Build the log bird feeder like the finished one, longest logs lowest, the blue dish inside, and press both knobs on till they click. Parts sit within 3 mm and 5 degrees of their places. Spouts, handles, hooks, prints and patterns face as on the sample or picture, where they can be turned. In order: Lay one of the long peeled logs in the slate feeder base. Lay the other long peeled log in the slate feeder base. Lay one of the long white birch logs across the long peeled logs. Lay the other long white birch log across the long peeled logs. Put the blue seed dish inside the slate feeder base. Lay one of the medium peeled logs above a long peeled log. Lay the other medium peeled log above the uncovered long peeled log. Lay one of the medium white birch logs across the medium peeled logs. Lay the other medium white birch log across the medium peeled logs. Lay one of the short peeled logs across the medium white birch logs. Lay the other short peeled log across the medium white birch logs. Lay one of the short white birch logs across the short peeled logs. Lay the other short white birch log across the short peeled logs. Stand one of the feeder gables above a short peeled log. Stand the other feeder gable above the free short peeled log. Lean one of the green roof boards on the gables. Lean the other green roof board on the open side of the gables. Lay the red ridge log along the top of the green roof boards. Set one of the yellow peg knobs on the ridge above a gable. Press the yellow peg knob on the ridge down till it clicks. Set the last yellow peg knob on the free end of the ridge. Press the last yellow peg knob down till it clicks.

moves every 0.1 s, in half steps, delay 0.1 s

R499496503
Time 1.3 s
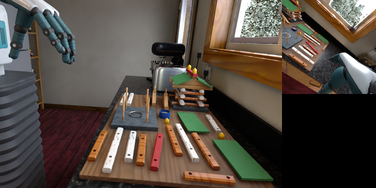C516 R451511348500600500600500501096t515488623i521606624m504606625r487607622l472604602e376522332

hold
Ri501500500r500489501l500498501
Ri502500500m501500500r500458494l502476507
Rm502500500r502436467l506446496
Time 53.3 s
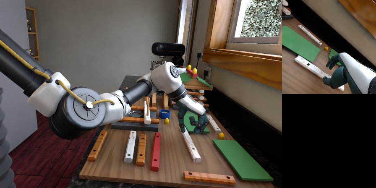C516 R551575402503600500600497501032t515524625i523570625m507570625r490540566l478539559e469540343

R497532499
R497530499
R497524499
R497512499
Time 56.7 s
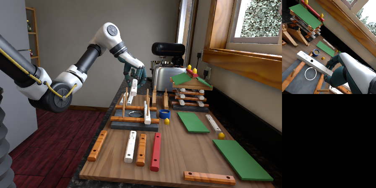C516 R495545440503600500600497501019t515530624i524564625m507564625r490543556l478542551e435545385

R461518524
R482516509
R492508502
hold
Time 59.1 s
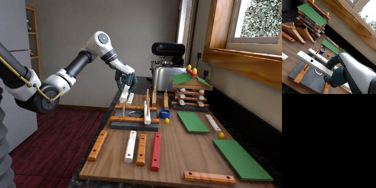C516 R488553445503600502600497500019t515530624i524564625m507564625r490543556l479539553e424547387

R497512499
R497532499
R496554497
R499566498
R499572498
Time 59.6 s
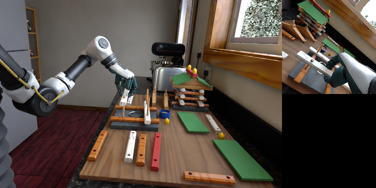C516 R488559445503600502600497499019t515530624i524564625m507564625r490543556l479539553e423549385

R497566499
R497550499
R497534499
R497514499
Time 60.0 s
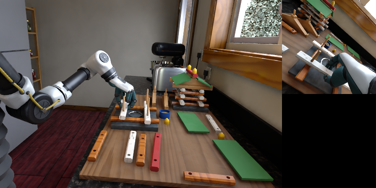C516 R488573445503600501600497500019t515530624i524564625m507564625r490543556l479539553e421552380

hold
hold
Rt501511497i499494499m500494498
Rt499500500i500499500m500499500
Rt500498500i500502500m500502500
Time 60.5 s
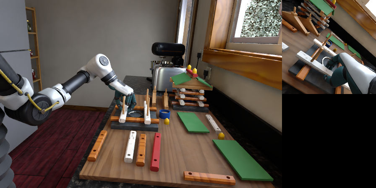C516 R488575445504600502600496499019t515530624i524564626m507564625r490543556l479539553e421553379

Rt500496500i500504500m500504500
Rt500490500i500511500m500511500r500499502l500500502
Rt500478500i500521500m500522500r500500504
Rt500482500m499518500r500498505l500501504
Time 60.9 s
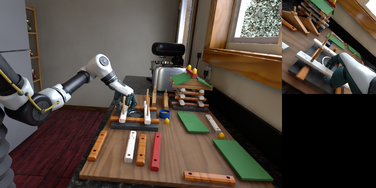C516 R488575445503600502600497499034t515522624i524571626m507572625r490542557l479539554e421553379

Rr500499503l500500503
Ri499503500r500497504l500500503
Rr500498504
Rl500500502
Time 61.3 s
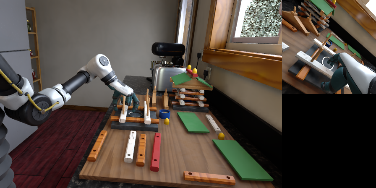C516 R488575445503600502600497499064t515507624i524586626m506587625r490540563l478539558e421553379

Rr500500502
R497488499
R497474499r500501501
R497456499
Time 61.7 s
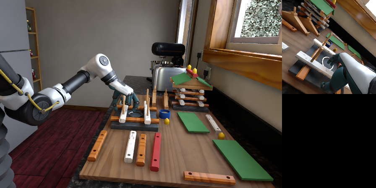C516 R488574445503600502600497499065t515507624i523586626m506587625r490540565l478539560e421553379

R497444499
R500436500500498500500
R505436502500496500500
R529448508500486500500
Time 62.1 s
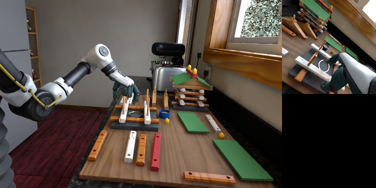C516 R488563445503600502600497500065t515507624i523586626m506587625r490540566l478539560e422551382

R562472516498472501500
R594492522498456501500
R614506525498448501500
R617512528498444501500
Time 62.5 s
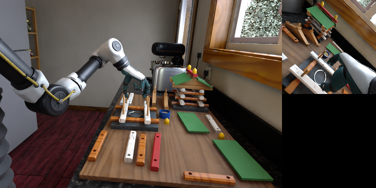C516 R502559448502600501598498522065t515507624i523586626m506587625r490540566l478539560e434547383

R616516529498444501500
R608520528498448501500
R595522523500454500500
R574520518502464499500
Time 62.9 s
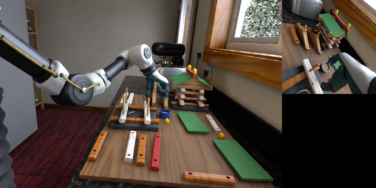C516 R525563454500600499583500555065t515507624i523586626m506587625r490540566l478539560e452538382

R555520510502474499500
R530522507502484499500
R514524502
R500520500
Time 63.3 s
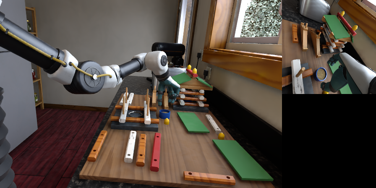C516 R535568456500600500573500568065t515507624i523586626m506587625r490540566l478539560e460529384

R497510499
R496502500500500500500
hold
hold
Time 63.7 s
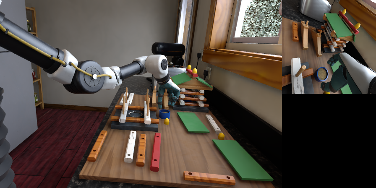C516 R535571456500600500573500569065t515507624i523586626m506587625r490540566l478539560e460529384

R497508499
R498522501
R498534501
R498532501
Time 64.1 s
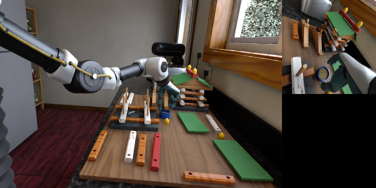C516 R536574457500600500573500569065t515507624i523586626m506587625r490540566l478539560e460528385

R497528499
R496522497
R496512497
hold
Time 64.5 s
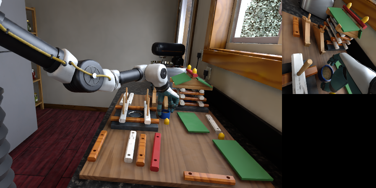C516 R536580457500600500573500569065t515507624i523586626m506587625r490540566l478539560e459528386

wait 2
Rt500505500i500496500m500495500
hold
Rt500505500m500495500
Rt500504500i500496500m500495500
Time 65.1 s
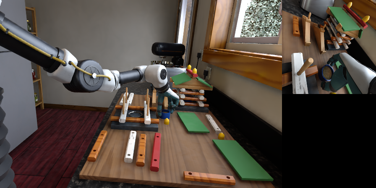C516 R536581457500600500573500569058t515510624i523583626m506583625r490540566l478539560e459528386

Rt500504500i500496500m500495500
Rt500504500i500496500m500495500
Rt500504500i500495500m500495500
Rt500504500i500495500m500495500
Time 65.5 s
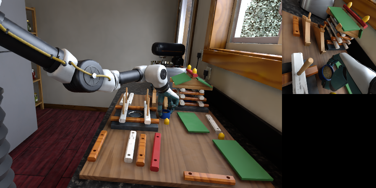C516 R536581457500600500573500569048t515515624i523579626m506577625r490540566l478539560e459528386

Rt500499500i500494500m501500500
Rt500505499i500498499m500498499
Rt501515498i500495499m500494498r500500498l501501498
Rt502525495i499492498m499490497r500500497
R496488497t502524495i499489498m500489497l501501497
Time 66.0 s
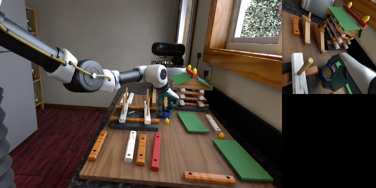C516 R536581457500600500573500569046t515515624i524576625m506575625r490540566l478539559e459528386

R496474497t502524495i499487498m500488497r500500497
R495458498500498500500r500500497l500500498
R492444497r500500497l500500498
R487430496500492500500r500500497l500500498
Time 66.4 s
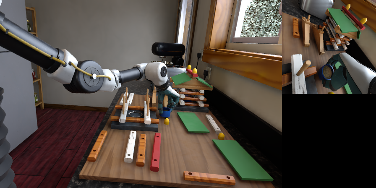C516 R536577457500600500573500569044t515517624i524576625m507575625r490540562l479540556e459529385

R476420492500486500500
R461416486500476500500r500501497l500501498
R447416480500468500500
R434420475500458500500
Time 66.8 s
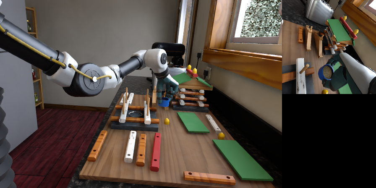C516 R531563456500600500566500575044t515517624i524576626m507575625r490540559l479540554e461531381

R419428474500448500500r499501498l500501498
R410450469500440500500
R408478469498438501500
R412516469499442503500r500502499
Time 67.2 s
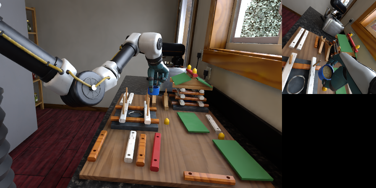C516 R517550451501600500538499593044t515517624i524576626m507575625r490542556l478542552e463536372

R422556475499450503500
R441584481499462503500
R465590489501478502500
R484572495501490502500
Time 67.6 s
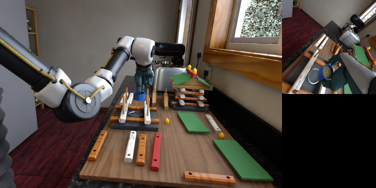C516 R502559445501600500504500600044t515517624i524576626m507575625r490543555l478542551e461542362

R493552499
R496528500
hold
hold
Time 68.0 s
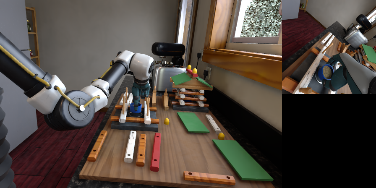C516 R501571445500600500500500600044t515517624i524576626m507575625r490543555l478542551e459545359

R499496498
hold
hold
hold
hold
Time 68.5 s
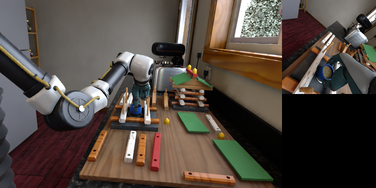C516 R501571445500600500500500600044t515517624i524576626m507575625r490543555l478542551e459546359

R497506499
R498516501499500498500
R498520501
R498516501
R497508499
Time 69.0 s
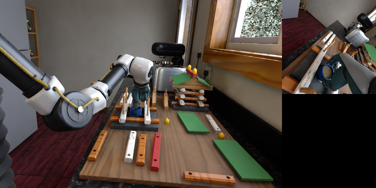C516 R501574445500600500500500600044t515517624i524576626m507575625r490543555l478542551e458546359

hold
hold
Rt502518497i498490498m500491498
Rt500506499i499497499m500497499
Rt500499500i500501500m500501500
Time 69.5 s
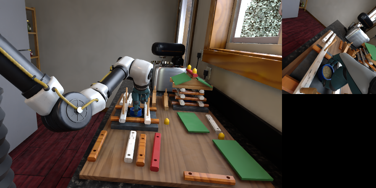C516 R501576445501600500500500600044t515517624i524576625m507575625r490543555l478542551e457546359

Rt500497500i501503500m500503500
Rt500496500i500505500m500505500
Rt500491500i500511500m500512500r500498504l501498502
Rt500493500i499508500m500509500l500499503
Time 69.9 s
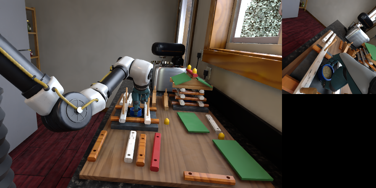C516 R501576445501600500500500600050t515513624i524579625m507578625r490543555l478542551e457546359

Rt500496500r500498507l501498506
Rr500500504
Rr500500503l500500503
R497494499r500500502l500500502
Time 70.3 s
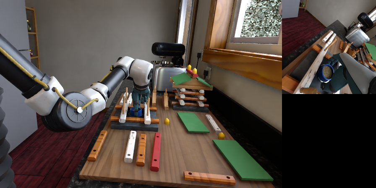C516 R501576445501600500500500600065t515507624i524587625m507587625r490541562l479540557e457546359

R497486499r500500502l500500502
R497476499r500500502
R497470499
R497474499r500499501
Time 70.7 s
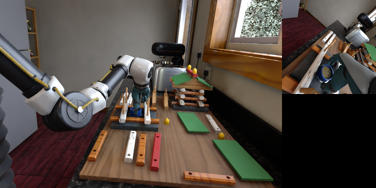C516 R501574445501600500500500600065t515507624i524587625m507587625r490541564l478540559e458546359

R496482497r500499501
hold
hold
hold
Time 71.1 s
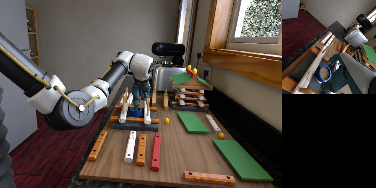C516 R501571445501600500500500600065t515507624i524587625m507587625r490540566l478540559e458545359

R497482499t500512500i500488500m500488500
R496464497500498500500t500513500
R494438492502494499500t500512500i500488500m500488500
R489422483500488500500t500508500
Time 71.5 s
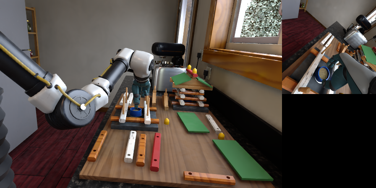C516 R501567445501600500499500600044t515517624i524576625m507576625r490540566l478540559e459545359

R480410461500474500500t500502500i500495500m500495500
R472410440501458502500t500502500
R463428422501446502500t500501500
R458452414501440502500t500510498i500495499m499495499r500500498l501500499
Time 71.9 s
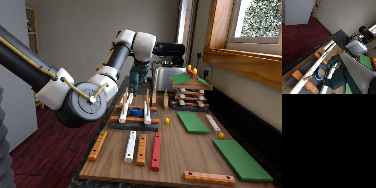C516 R497550436501600501479499598034t515522624i524571625m507571625r490540566l478540559e468539353

R455478411499438503500t500503500i500498500m500498500r500500501l500499500
R455492411499436503500t500499500i500501500m500501500r500500501
R455506413499436503500l500500501
R458516414499436503500
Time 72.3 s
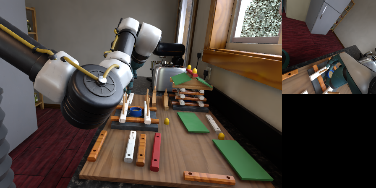C516 R489546419500600501440500580030t515525624i524569625m507569625r490540566l478539559e480526333

R459532415499438503500t500499500
R460546417500438500500
R461566419498440501500
R463578422497442499500
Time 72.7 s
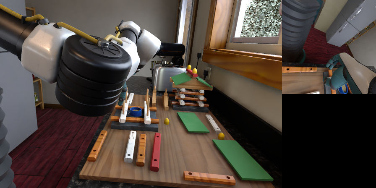C516 R481554402500600500412500548032t515523624i524570625m507571625r490540566l479539560e484513318

R467574431498450501500
R470560441500458500500
R476544454499466503500
R480534461499472503500
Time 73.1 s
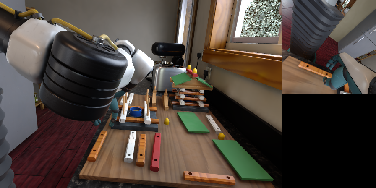C516 R475568389500600500401500516032t515523624i524570625m507571625r490540566l479539560e483512312

R485524470500480504500
R485518476501484502500
hold
R495502496500496500500
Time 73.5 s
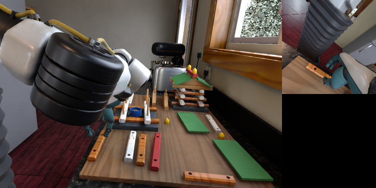C516 R472573383498600500400498502032t515523624i524570625m507571625r490540566l479539560e482513310

R498498501
hold
hold
hold
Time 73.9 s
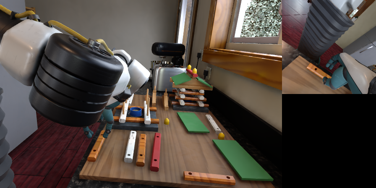C516 R472573382498600500400498502032t515523624i524570625m507571625r490540566l479539560e481513310

hold
R497498504
R498498505
hold
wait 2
